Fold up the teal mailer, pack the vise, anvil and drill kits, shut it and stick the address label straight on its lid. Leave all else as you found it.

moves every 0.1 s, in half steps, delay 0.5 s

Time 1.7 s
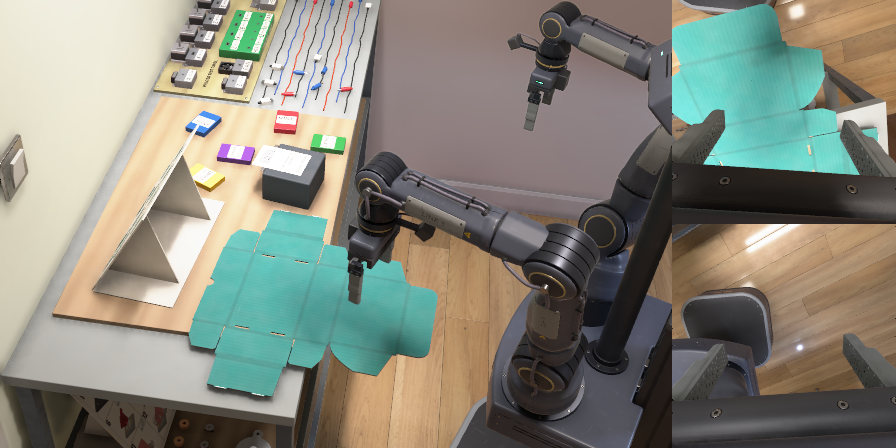C542 R629785669500600500547500588110e690732621 L533788536500600500452500412110e599731495

B548539554
B549540555
B545537551
B538531543
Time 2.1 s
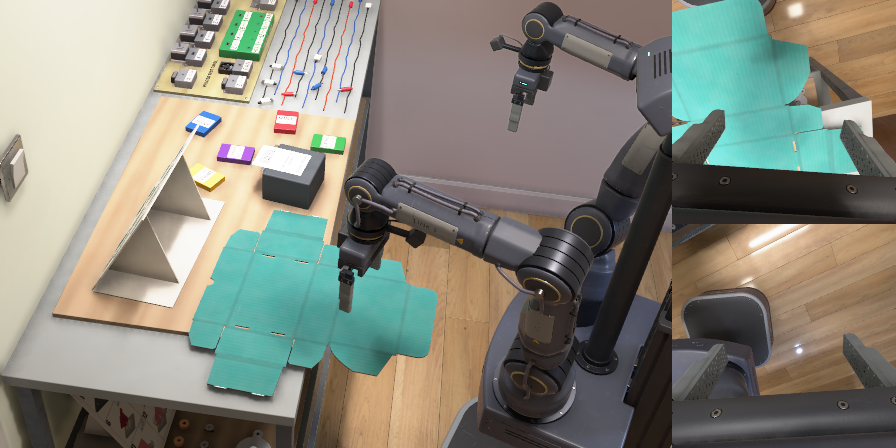C542 R615785666500600500543500590110e678732621 L526787529500600500457500410110e594731491

B529524533
B519515521
hold
hold
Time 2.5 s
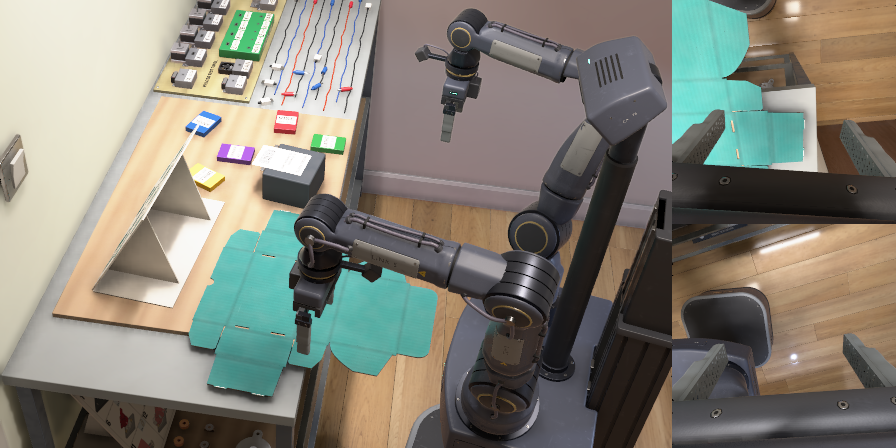C542 R574786653500600500529500596110e644732618 L507788504500600500471500404110e580731477

hold
hold
hold
hold
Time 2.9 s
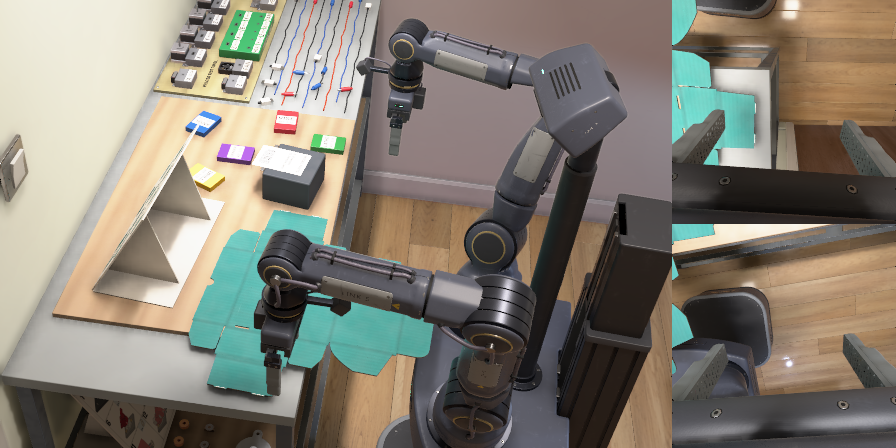C542 R548785641500600500519500598110e622732614 L496788486501600500481500402110e572731467

hold
R469514474500476500470 L502514520500524500460
R434530448500450500500 L499532539500550500460
R417540435500438500500 L495540549500562500460
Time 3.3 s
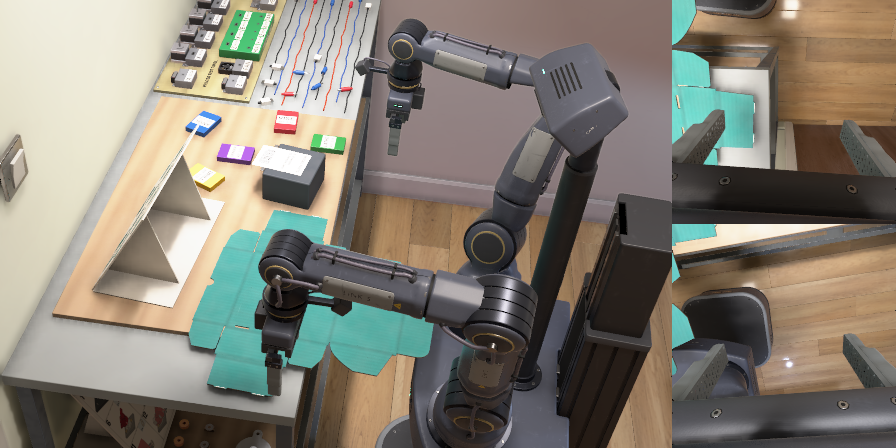C542 R548785642500600500519500598110e621732614 L497788486500600500481500402110e572731467

R416538433500436500500 L498540549500564500500
R418536436498438501500 L500538548501562502460
R417536435499438503500 L500540548501562502460
R417538435499436503500 L500540548500562500460
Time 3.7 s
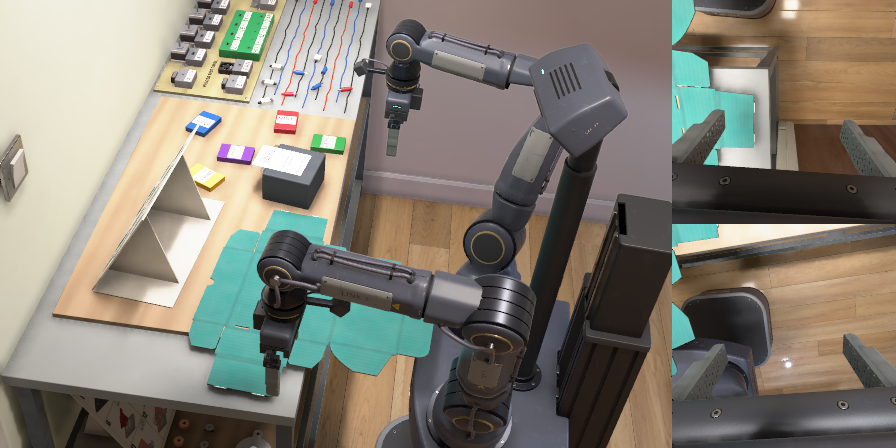C542 R546786640500600500513500599110e620731615 L497789487500600500475500403110e572731467

R418536434501438502500 L499540547500562500460
R419536435500440500500 L499542542500560500460
R418538434498438501500 L501546538500562500460
R420546437498436501500 L500550532503562501460
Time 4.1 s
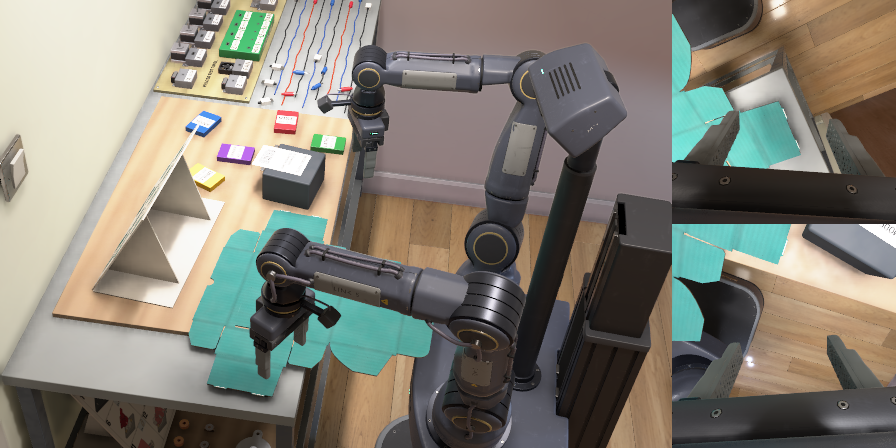C542 R529794627501600500469500595080e606731621 L496797498500600500436500423076e568731468

R426556443501436502500 L499556523503562501470
R448576458501438502500 L502560512500562500500
R473586476499444503500 L503556505498558501500
R492560493498464501500 L502534503501536502500
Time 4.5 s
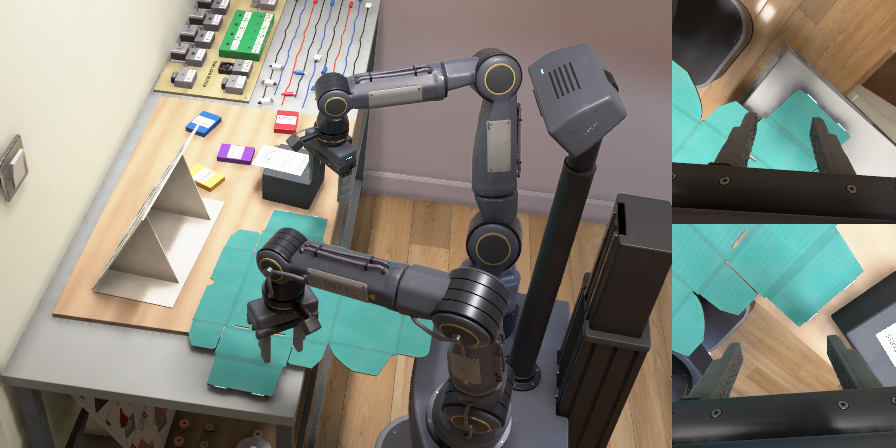C542 R511802613501600500431500572080e588733625 L495806507500600499409500458043e562732470

R499524498 L503512501501514502500
L502498499500502500500
hold
hold
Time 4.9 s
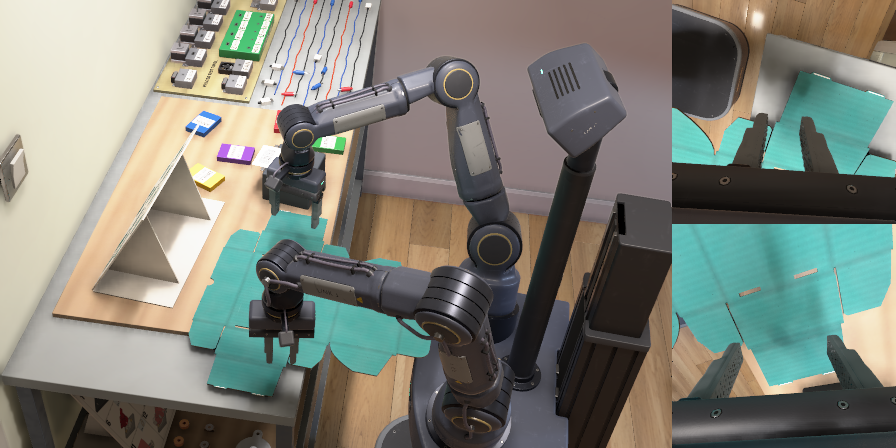C542 R496814601500600501406500534080e569739625 L495818512500600500400500502030e557733472

hold
hold
hold
R503498501
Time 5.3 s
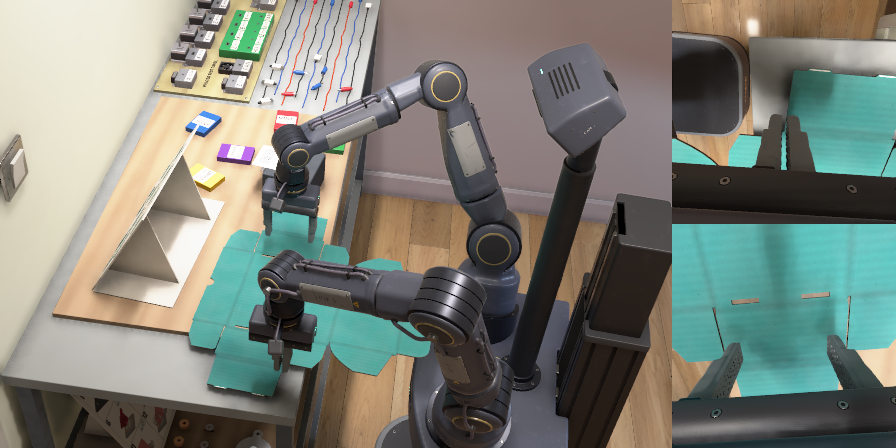C542 R495823600500600500402500518080e565741626 L495822513500600500402500519000e555734472

R503496501 L503498498
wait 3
R503518501 L503498501
R504538500
R504542500
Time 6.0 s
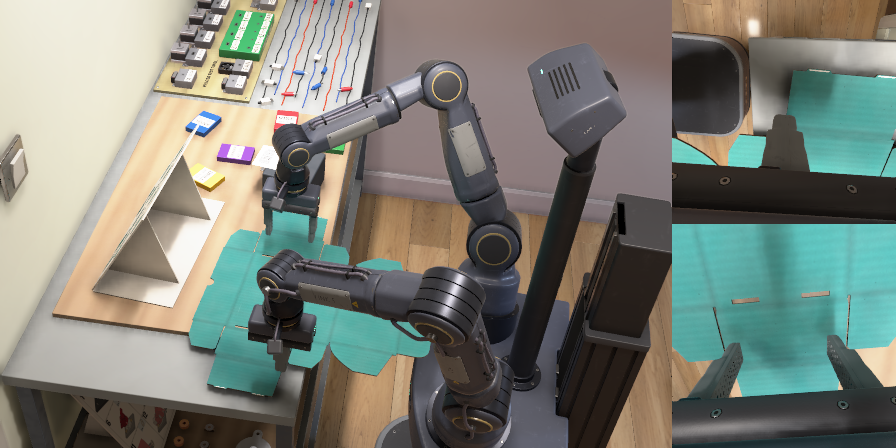C542 R495822601500600500402500519080e565741626 L495822513500600500402500519000e555734472

R497530499 L501498502
R474516494
R452508488
R460508491
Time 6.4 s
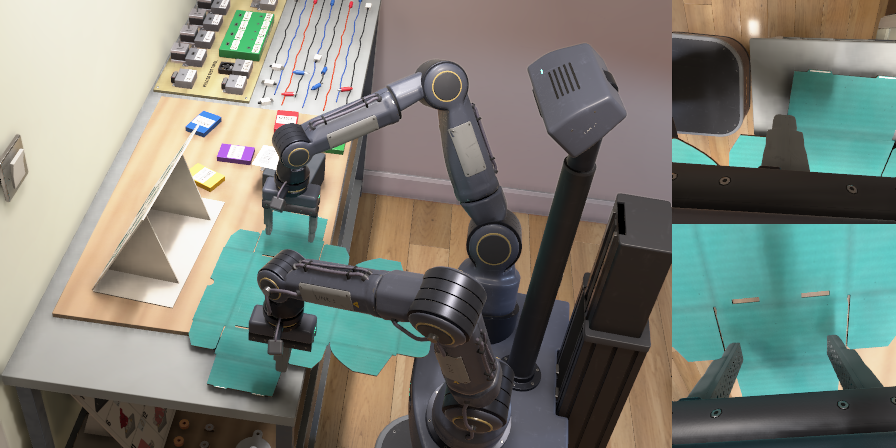C542 R495823601500600500402500519080e565741626 L495822512500600500402500519000e555734472

R484504496500500500460
R499488498500500500460
R505470501500500500460
R534468508500500500460
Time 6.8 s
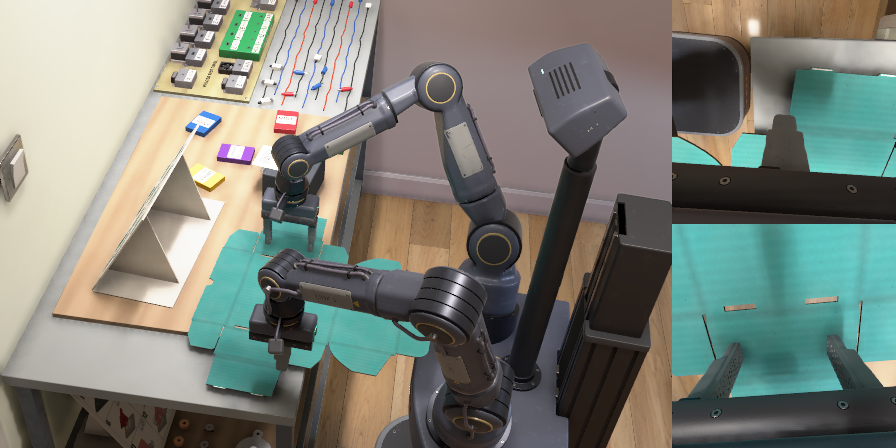C542 R493829600500600500402500519080e562743626 L496822513500600500402500519000e555733472

R563478514500500500460
R581486521500500500460
R581488521500500500460
R583488520500500500500
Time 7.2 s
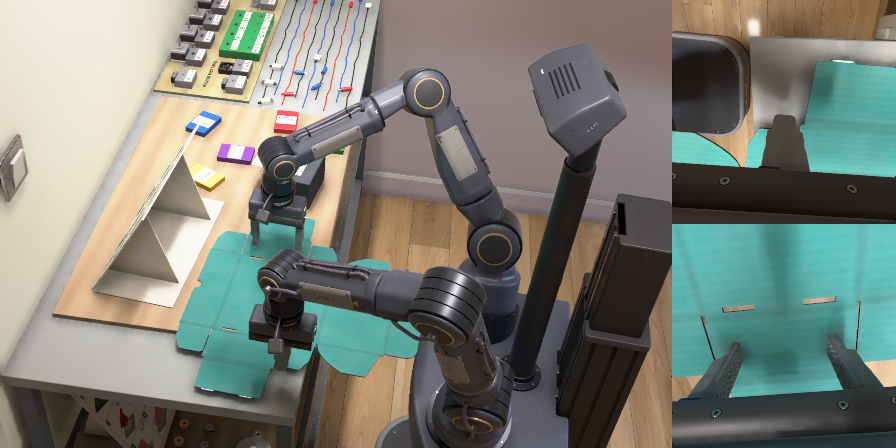C542 R488829599500600500402500519079e557745625 L495822513500600500402500519000e555734472

R576490516
R550494511
R519498505
hold
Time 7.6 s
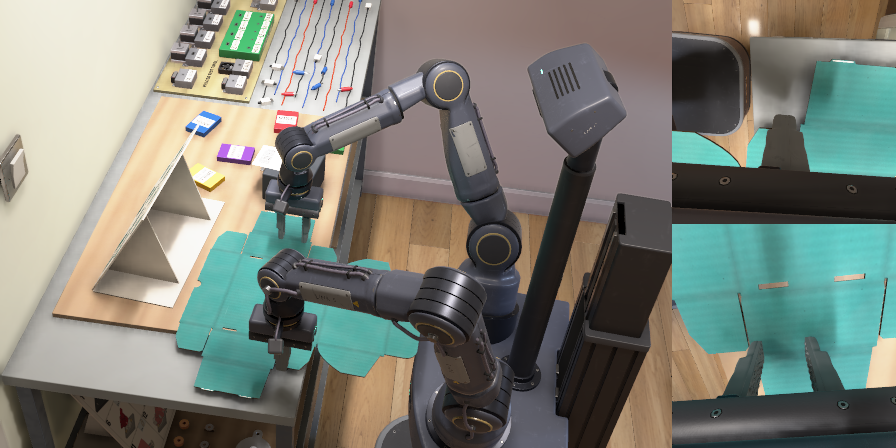C542 R498824601500600500402500519031e568740627 L495822513500600500402500519000e555734472

hold
R502520496500498500500 L509538504
R502540492 L515572510500498500500
R503544494 L512560509
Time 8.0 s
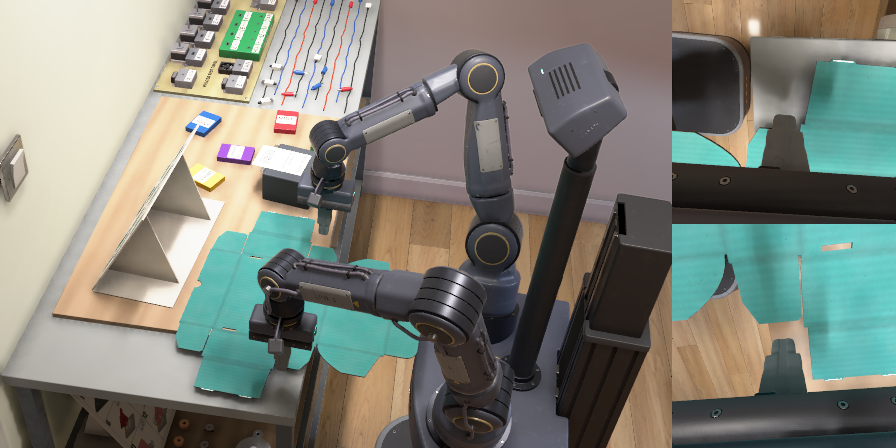C542 R513822605500600500402499519000e583735627 L496822513500600500402500519000e555734472

R502530496 L507522508
R501514490 L505498513
R498504480 L505492520
R498504480 L503492517
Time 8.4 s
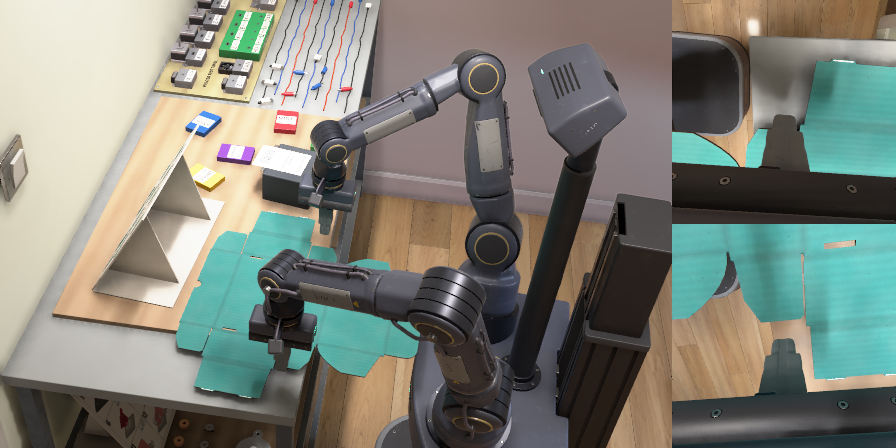C542 R513823605500600500402500518000e582735627 L496825513500600500402500519000e554734472

R499502482 L502490508
R500492484 L503484510
R499480482 L503478514
R497462479 L505466520
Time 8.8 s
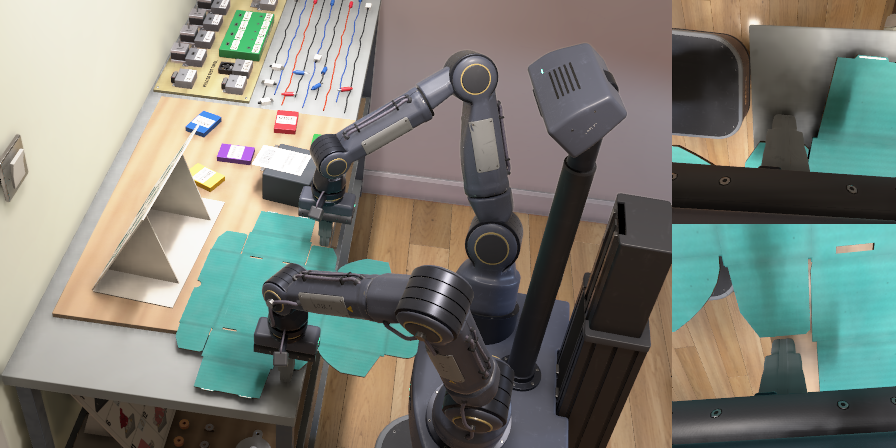C542 R513830604500600500402500518000e579736627 L497832515500600500402500518000e551735473

R495452471 L509456527
R493452460490498503500 L508452539509500500500
R492456449483498503500 L510454550517500497500
R492468442477500504500 L511464556523500496500
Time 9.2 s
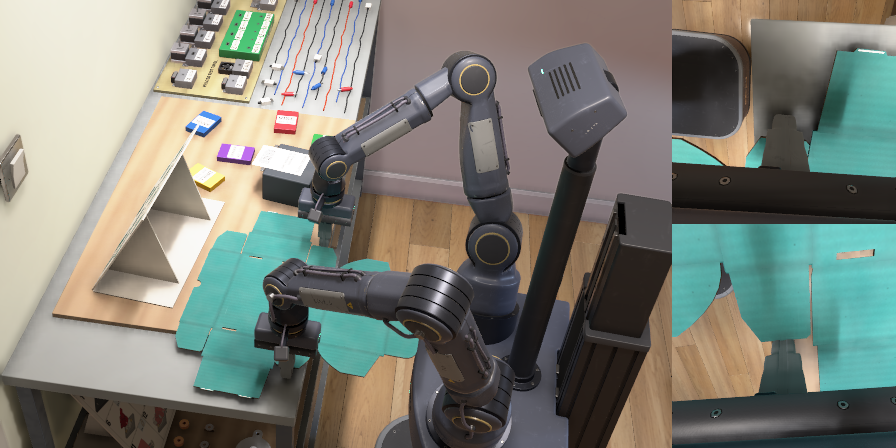C542 R513830603501600502402500518000e578736627 L497831516500600498402500517000e551734474

R490476439471500505500 L513470559528500496500
R491490436471500505500 L514486561528500496500
R489504437475500505500 L513500564526500497500
R491520440481500504500 L512518558519502496500
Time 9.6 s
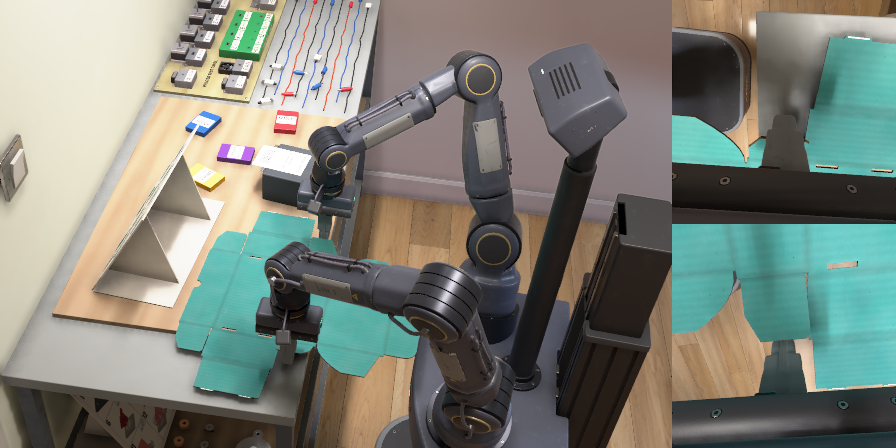C542 R512821599500600500402500518000e581735626 L498822519500600500402500517000e554733473

R494530448488500502500 L511530551512500498500
R494542457 L509542541
R497538470501500502500 L507538528500500500500
R501496490 L503496510
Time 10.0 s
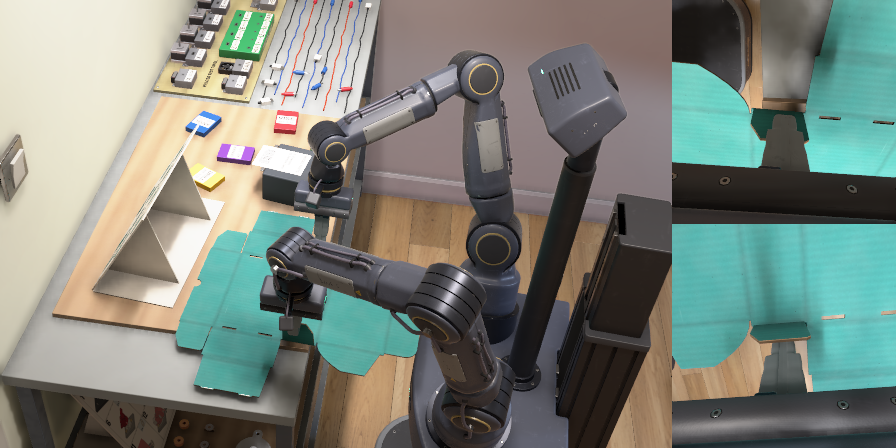C542 R510817587497598482402500518000e581735626 L500817532503598517401500517000e554733473

R505446509 L500446491
R506424522500500500500 L499424478
R505436525 L499438473
R504464519 L497464483
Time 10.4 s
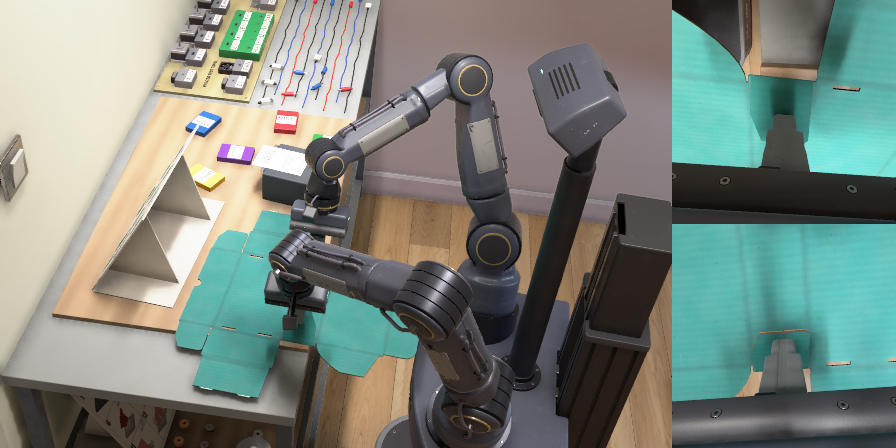C542 R508822577495596474402500518000e575737626 L502822542505596526402500517000e550735475

hold
L502498499
hold
R502498499
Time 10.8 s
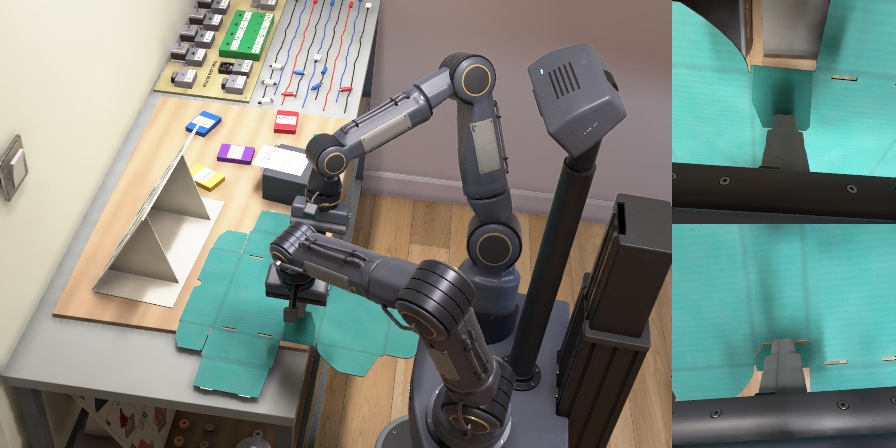C542 R508816577495597475402500518000e578736625 L502816542505597526402500518000e552734474

hold
hold
R463504528506500499500 L453504486494500501500
R426508556511500499500e434526513 L405510474488500502500
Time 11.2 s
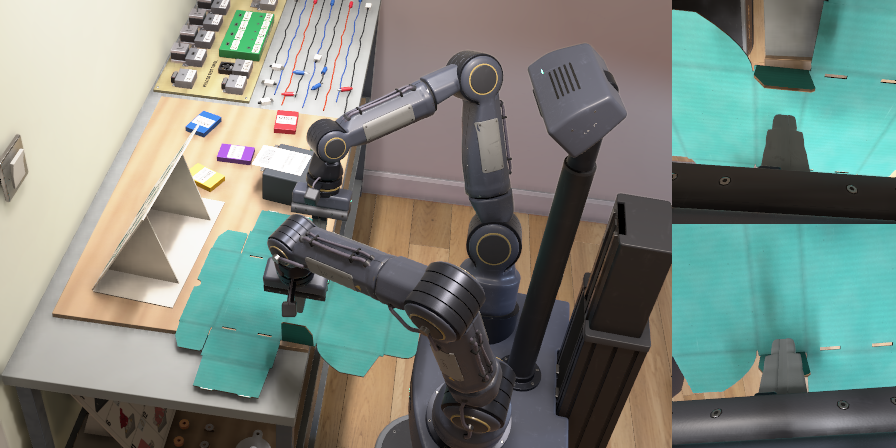C542 R509811579495597474402500518000e581735626 L501811540505597526402500518000e554733473

R403514572514500497500 L375516466486500503500
R406512570515500498500 L380512467486500503500
R408510569515500498500 L379510465486500503500
R408510569515500498500 L382514466486500503500
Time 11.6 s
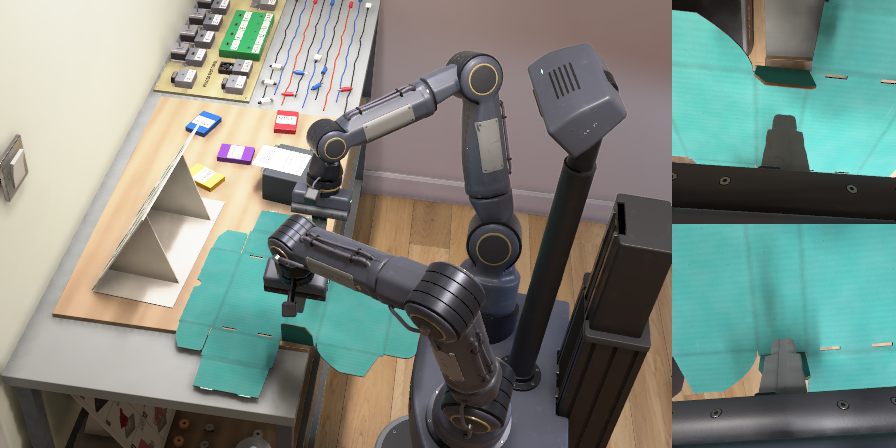C542 R509811579495597475402500518000e581735626 L502811539505597526402500518000e554733473

R409516570515502498500 L386526466484500504500
R414524567515502498500 L397540464484500504500
R437552559515500498500 L429572469486500503500
R462576547513500499500 L464594472486500503500
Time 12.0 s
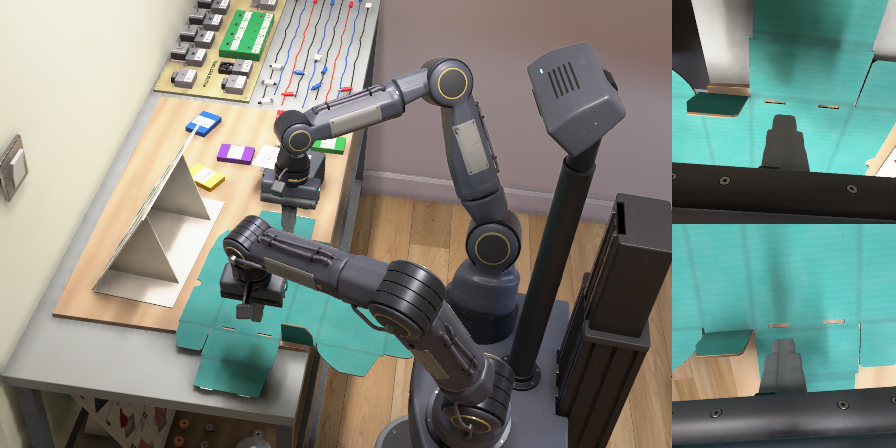C542 R491814592497599483402500518000e566741627 L479814533503599517402500518000e540739479

R485568527510500501500 L489572485
R497536506 L500522500
R500514488 L504496511
R498504480 L506492519
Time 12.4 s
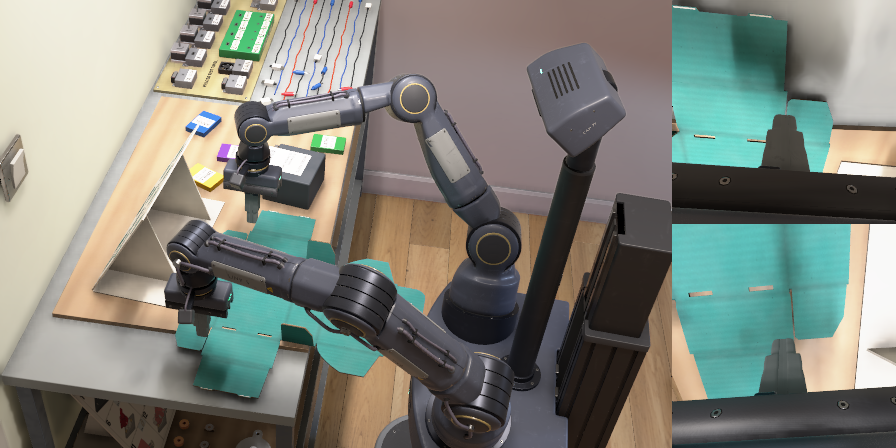C542 R473817607499600493402501518000e550751626 L456819527502600506402501518000e524749487

R499504478 L505492518
R499502482 L502490508
R500492484 L503484510
R499480482 L504478511
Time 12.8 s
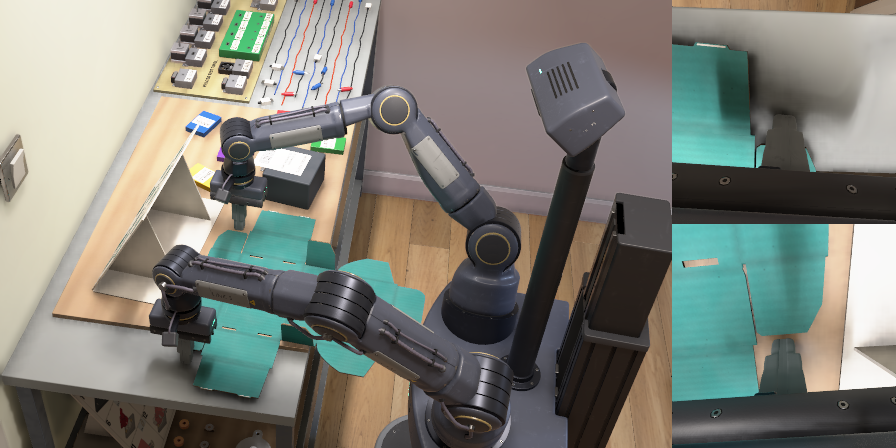C542 R467830613500600500402500518000e544756625 L451833523501600500402501518000e518754489

R499462478 L505466518
R499452470 L508456526
R497450458489498501500 L510452538509502500500
R495456447483498503500 L513454550515502498500
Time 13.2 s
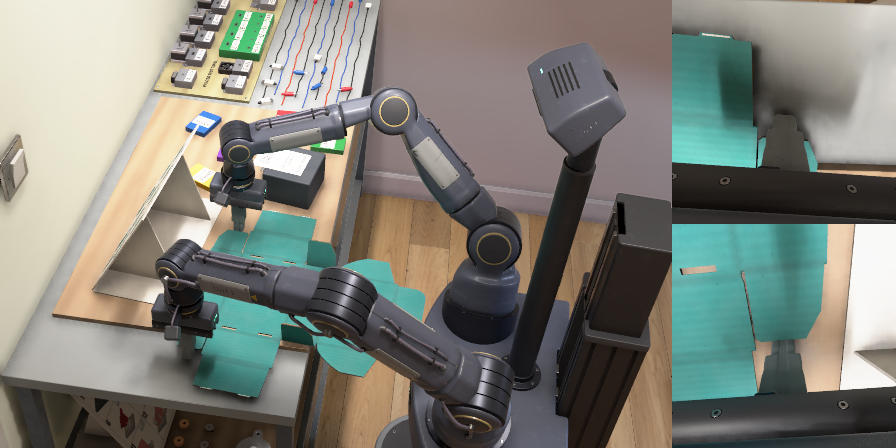C542 R467830612500600502402500519000e543757624 L451831525500600499402500518000e519754490

R493468439477498504500 L513464559523500496500
R490476439472500504500 L512470562527500494500
R491490436472500504500 L513484564529500495500
R491504436475500505500 L514500561526500497500
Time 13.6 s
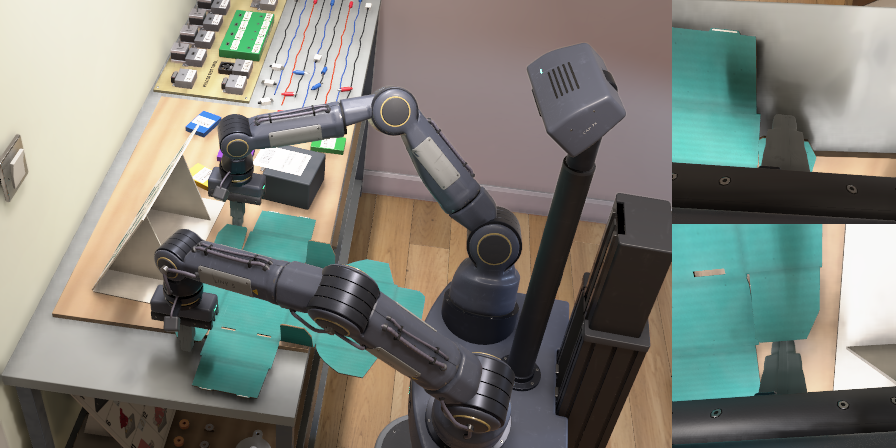C542 R466824610500600502402499519000e543755623 L451825526500600499402500518000e520753491

R491518440481500504500 L514518557519500496500
R493532447486500503500 L512530553512500498500
R494542457494500501500 L508542542
R498536471500500500500 L507538528500500500500
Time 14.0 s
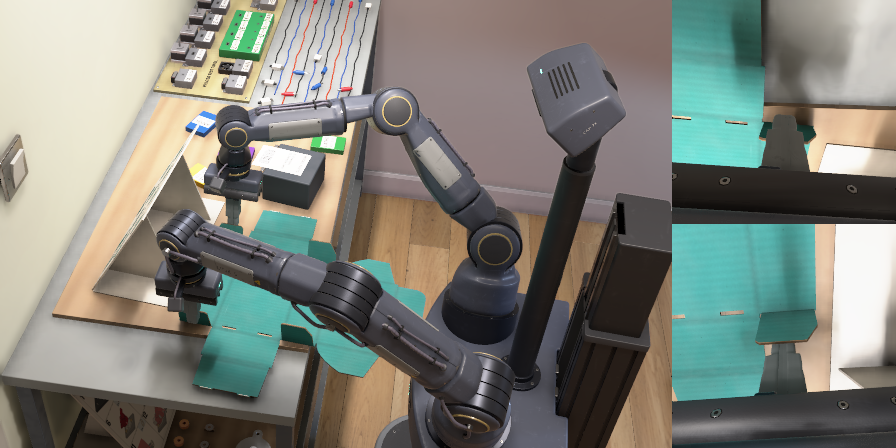C542 R465817599498599488402500518000e543755622 L453817537502599512402500518000e520752491

R501494490 L504496507
R503446510 L501446490
R506424522 L499424478
R513436532502500499500 L500436468498500501500
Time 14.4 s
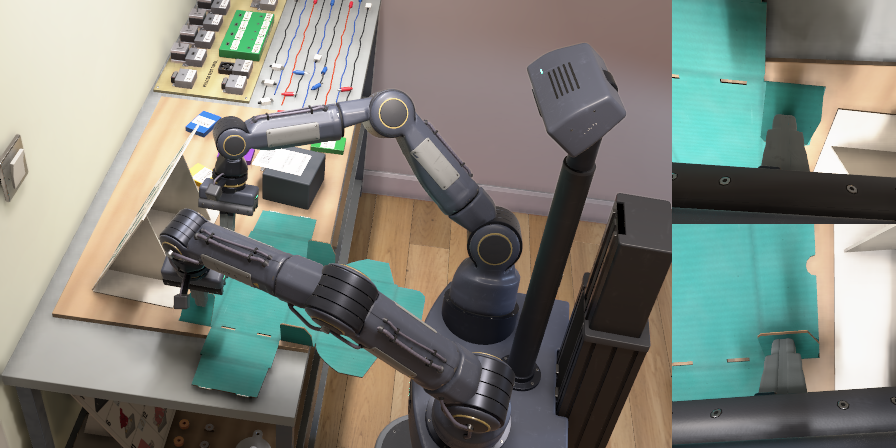C542 R462820587495596474402500518000e541757622 L456820549505597526402500518000e518754492

R536466560508500498500 L511466430492500502500
R560490590515500498500 L525488391486500503500
R577500606517500497500 L534500370483500503500
R578504605519500496500 L534504370481500504500
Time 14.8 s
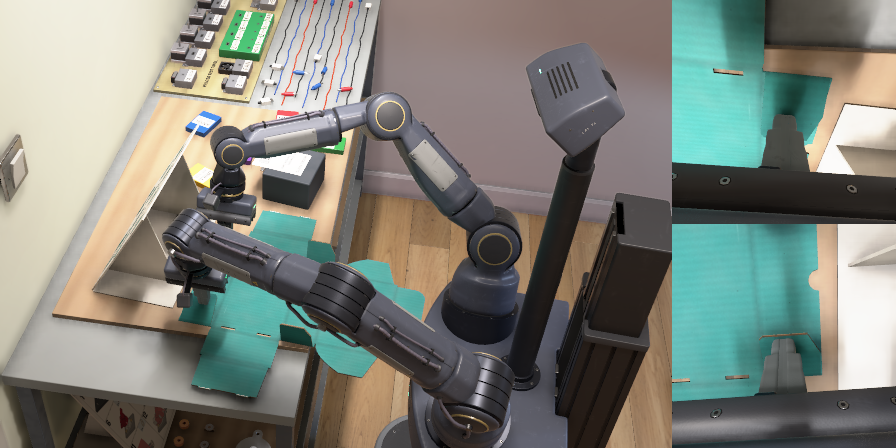C542 R462820585495596474402500518000e540757621 L456820552505597526402500518000e518754493

R578514605519500496500 L534514370480500502500
R578528601519500496500e563478531 L539526374480500502500
R577550590519500496500 L542550384481500504500
R569564573517500497500 L540564404483500503500
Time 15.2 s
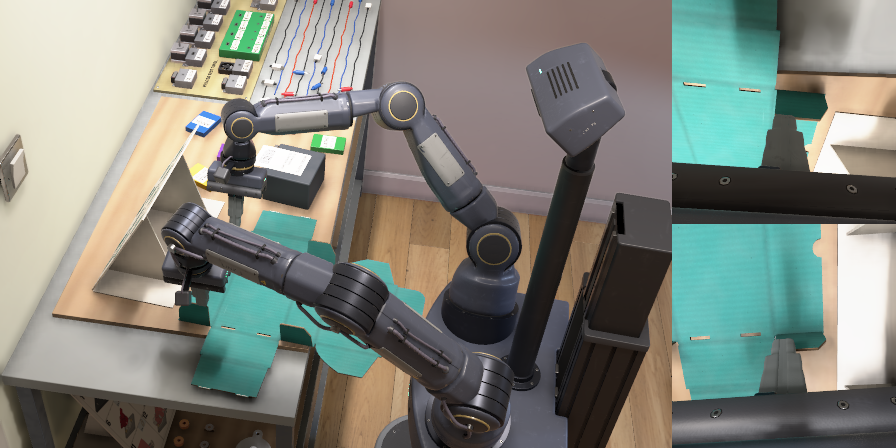C542 R469812597496598479402500518000e548752625 L458812538504598521402500518000e524749487

R545546543512500498500 L525548440489500501500
R517518518 L510518478
hold
hold
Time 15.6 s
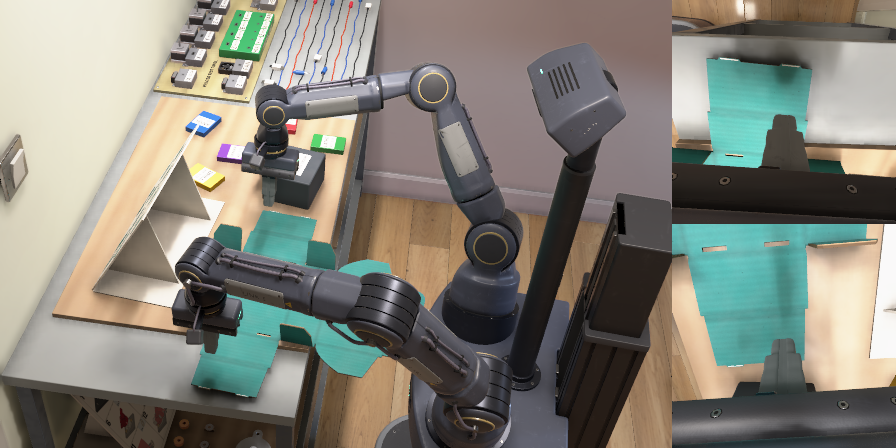C542 R484815618498600492402500518000e563745632 L465815511501600508402500518000e535742476

hold
hold
R501498497
hold
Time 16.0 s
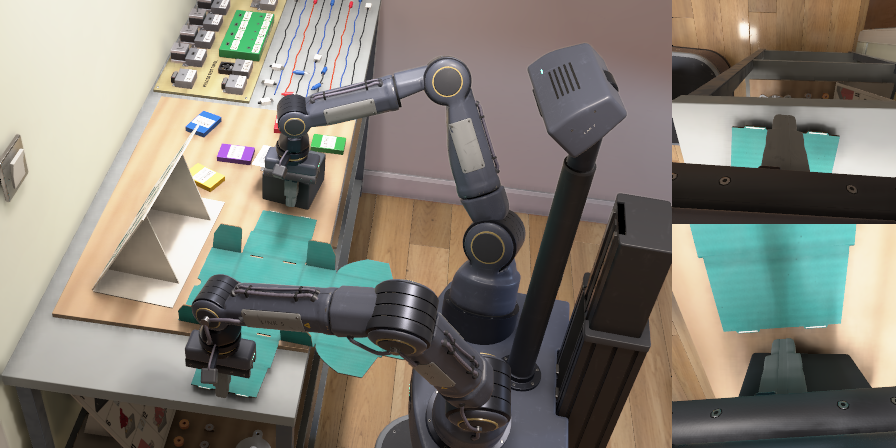C542 R494824628500600500402500518000e569743634 L470824498500600500402500518000e540740472

hold
R502498499
hold
hold
R503508501 L497530502
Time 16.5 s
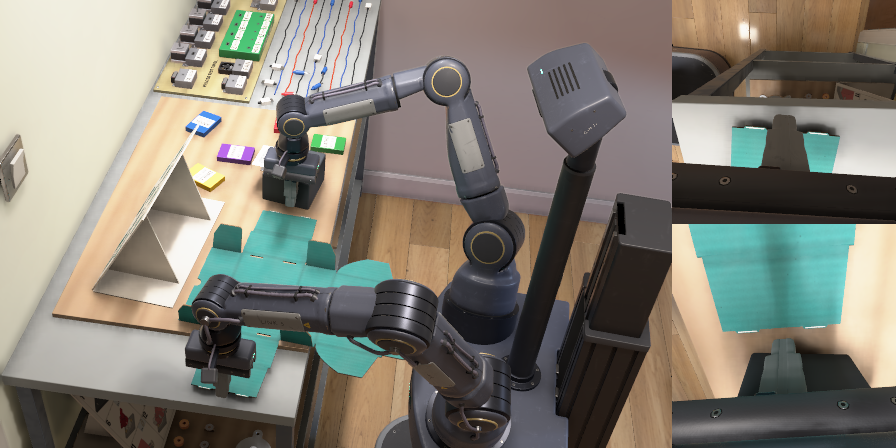C542 R494824628500600500402500518000e569743634 L470824498500600500402500518000e540740472

R504518500500502500500 L494556506500502500500
R506524499 L497548506
R505522497500502500500 L501516506
R504518491 L505496513
R500514484 L506490522
R498508485 L505490518
R498502488498500501500 L503490514500502500500
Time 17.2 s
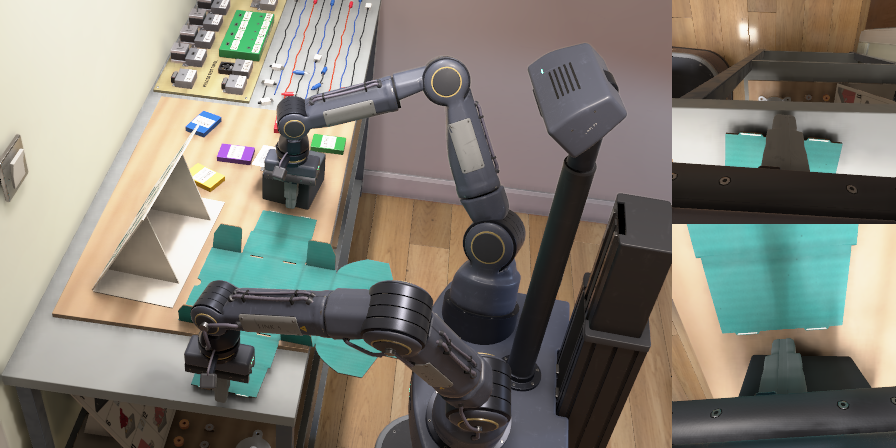C542 R494826628500600500402500518000e569743634 L469830499500600500402500519000e537742472

R498494488 L503484514
R499484487 L504476516
R499468482 L506464519
R496454477 L507452524
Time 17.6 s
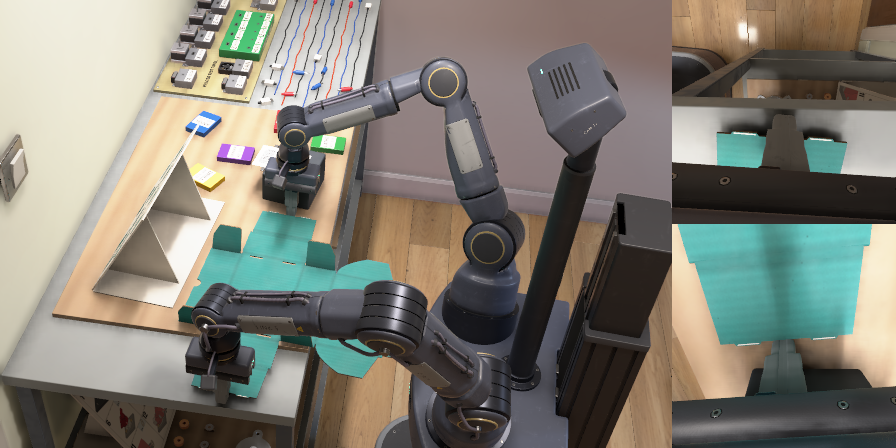C542 R494830627500600501402500519000e568744634 L469831501500600500402500519000e536742473

R496448468 L506446531
R495450471 L507446528
R493454460 L508448539
R493468456 L511464544
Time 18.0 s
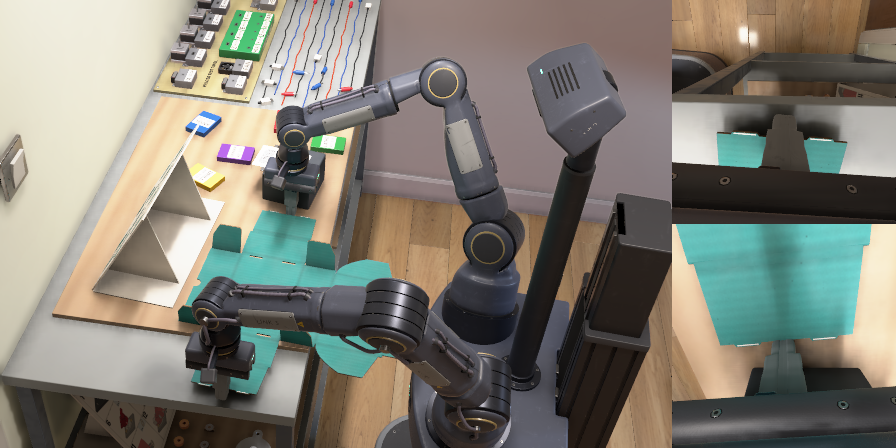C542 R494829627501600502402500520000e568744634 L469829501500600498402500519000e537742473

R494510462 L509518536
R497550474 L507572524
R498564485 L504596516
R500550488 L503584514
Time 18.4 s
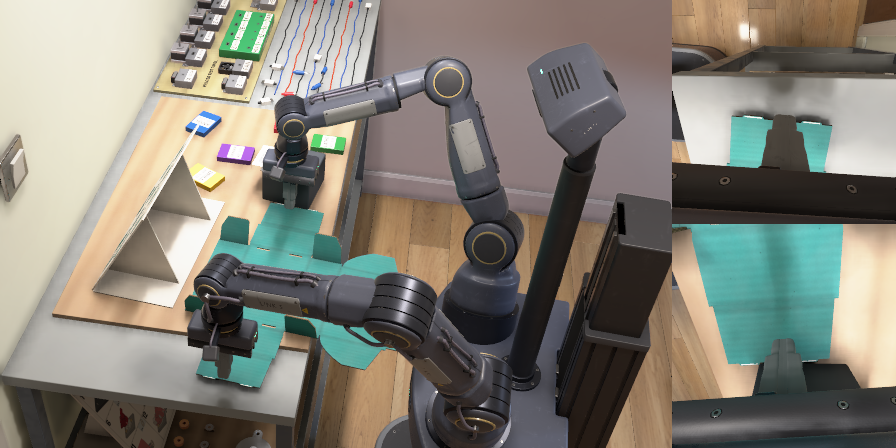C542 R493819622500600500402500519000e569742631 L470818506500600499402500520000e539740475

R500532491 L505552509
R501520493 L505520504
R500512496 L504498502
R500508496 L505484504
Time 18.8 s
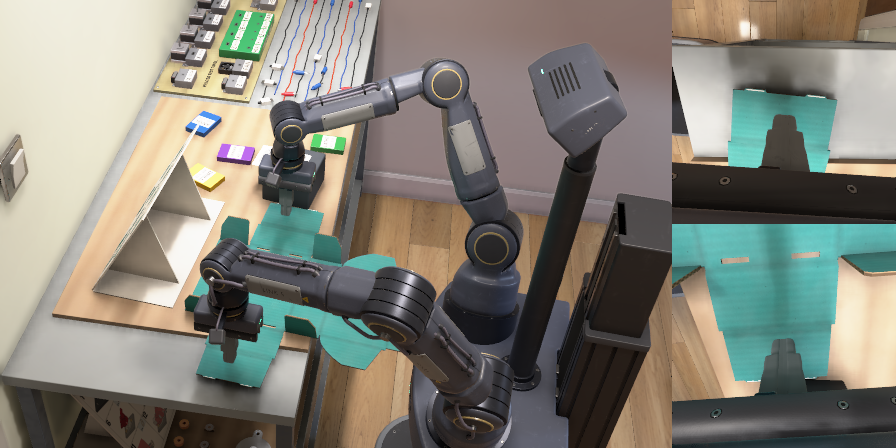C542 R492821614500600500402500519000e566742630 L472821514500600499402500520000e538740477

R500506491 L506482510
R498508485 L503488514
R499510487 L503496510
hold
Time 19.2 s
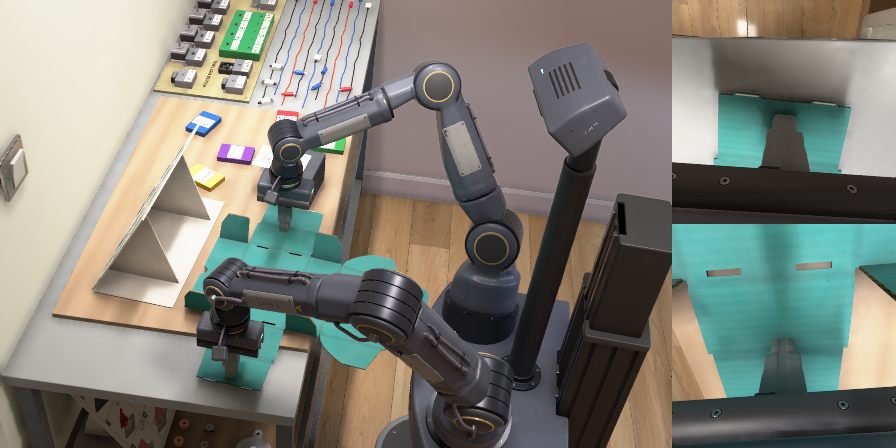C542 R491829612500600500402500519000e563744630 L472832516499600500402499520000e534742478

hold
hold
R502508496 L500478500
R501506495 L499462494
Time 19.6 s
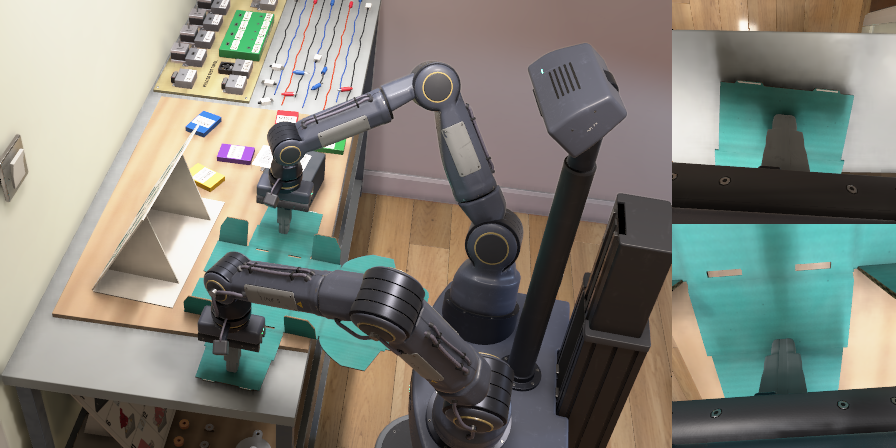C542 R491829611500600500402500520000e563744630 L473829517500600500402500520000e535742479

R498506485 L493468460
R493506476500498500500 L485486421
R490506471 L479496399
R489506472 L482498407
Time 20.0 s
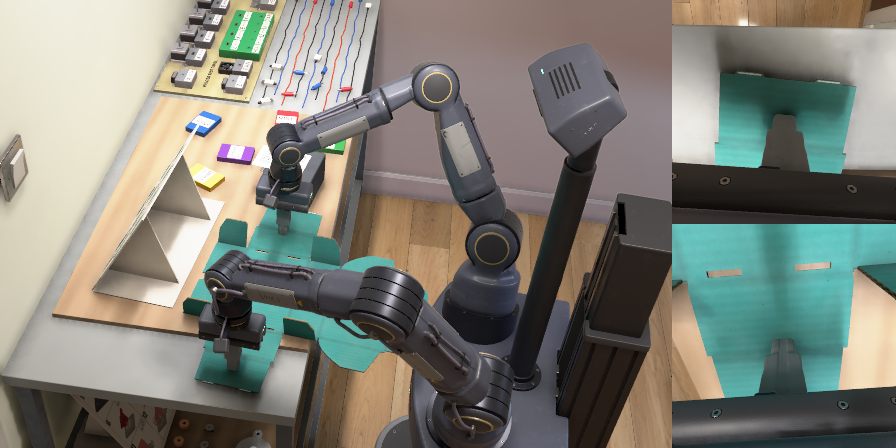C542 R491829611500600501402499520000e562744629 L473829518500600500402500520000e534742479

R494504481 L489498437
R498500492 L498498476
R502484499
R504468507
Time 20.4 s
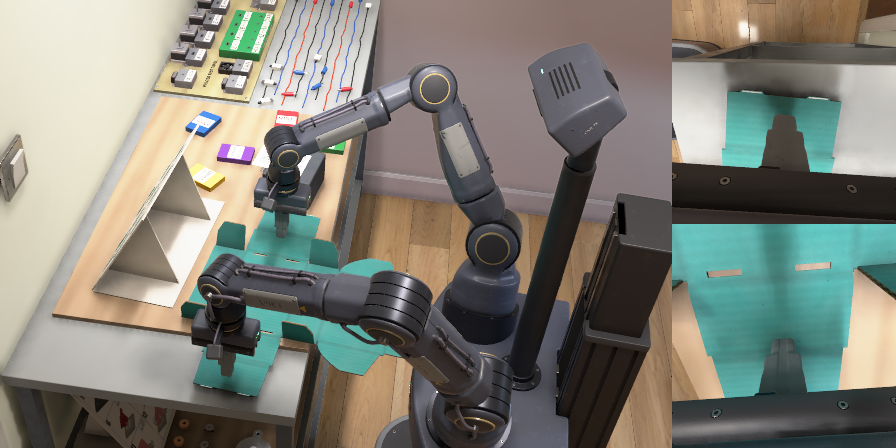C542 R490829608500600501402500519000e561744629 L470824508500600500402500520000e537741476

R515468542
R525482585
R533492610499502498500
R531496602
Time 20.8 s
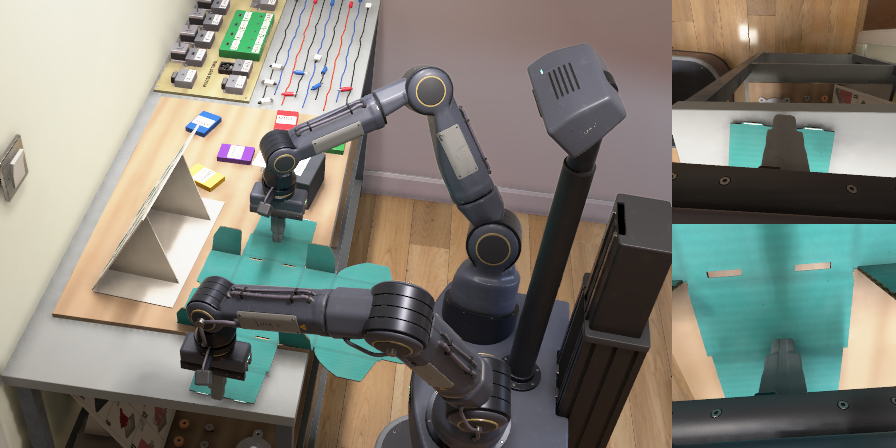C542 R488829605500600501402500519000e559745627 L468824497500600500402500520000e539741472

R522496566500502500500
hold
hold
R502500499
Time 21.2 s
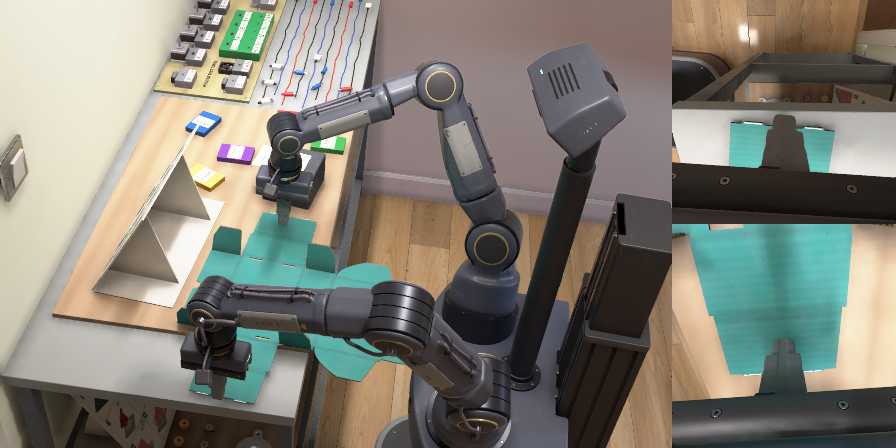C542 R491824616500600500402500519000e564743629 L468824497500600500402500520000e539741472

hold
hold
hold
R501500502
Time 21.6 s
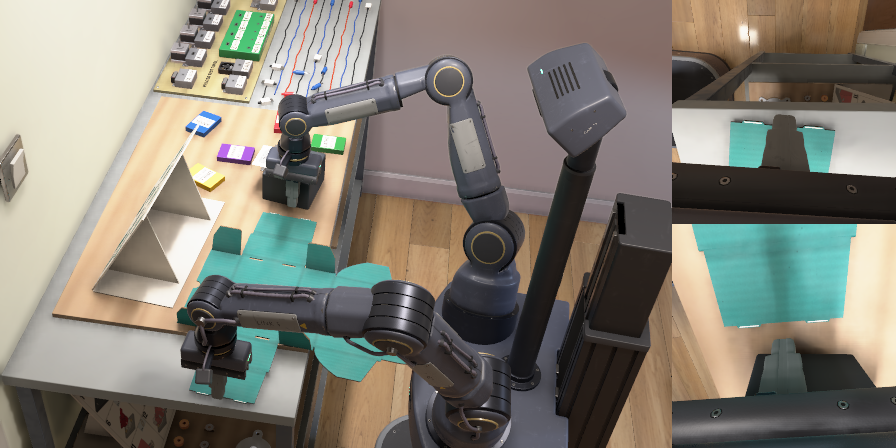C542 R495823627500600500402500520000e570742633 L468824497500600500402500520000e539741472

hold
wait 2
R502520496 L500532500
R503540494 L501560502
R502536496 L502552503
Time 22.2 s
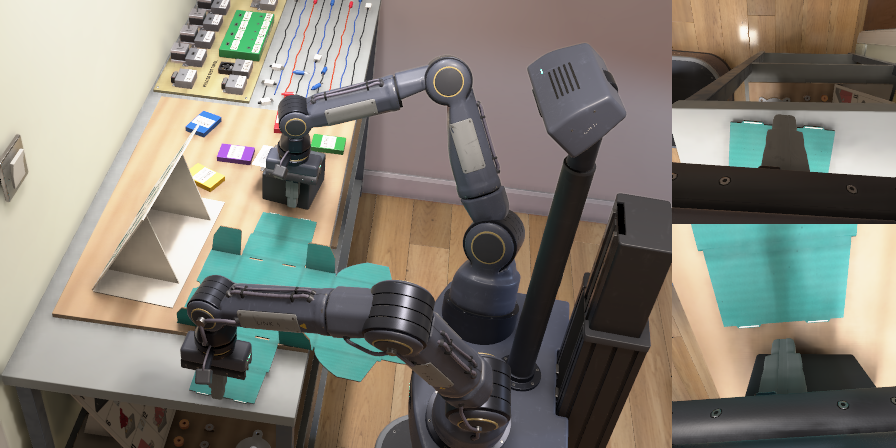C542 R495824628500600500402500520000e570742633 L468824497500600500402500520000e539741472

R502518496 L503520505
R500504491 L504500507501502502500
R500504484 L504496511
R498504480 L504488511
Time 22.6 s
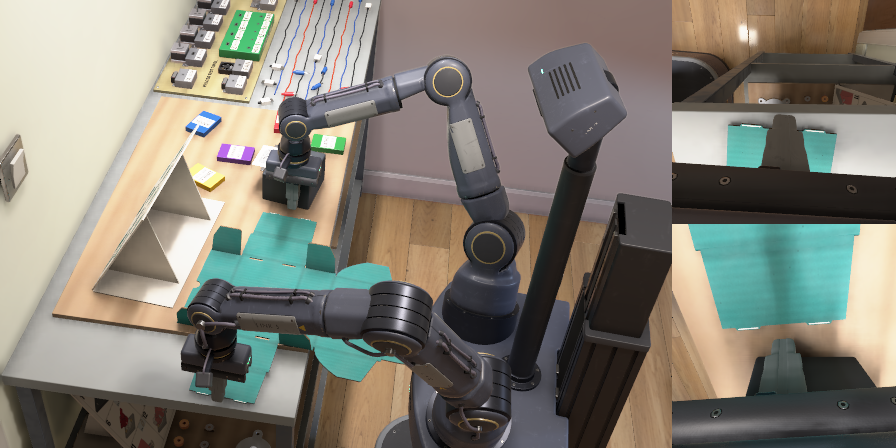C542 R495827627500600500402500520000e569743633 L468828497500600500402500520000e538741472

R499504482 L503480510
R498504485498500501500 L502480508
R499502487 L501486511
R499494487 L502488512
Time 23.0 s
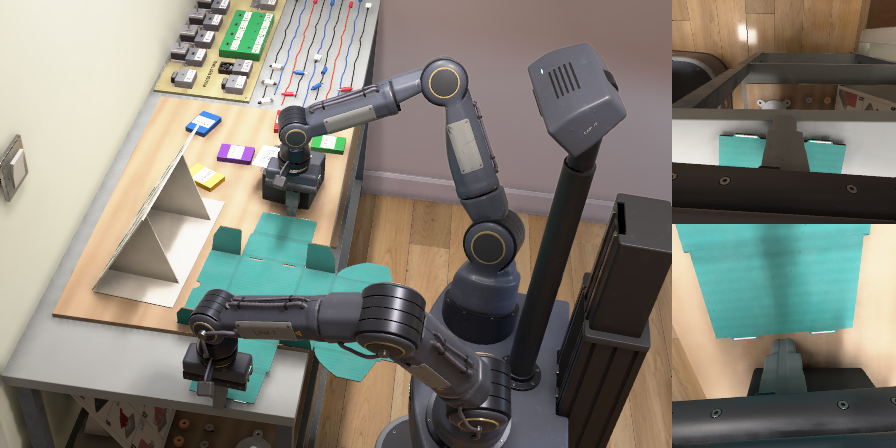C542 R495830627500600501402500520000e568743633 L469833499500600500402500520000e536743472

R498484485 L504482511
R499468482 L505468518
R498454476 L506454522
R496450468 L508448530
